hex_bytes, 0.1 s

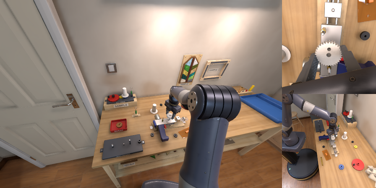R 225 562 488, 0 100 0, 51 0 -86, 48. Base. Camera 1501, 0 59 81, 100 0 0

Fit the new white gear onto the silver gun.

7F7805848800800800A79800800800
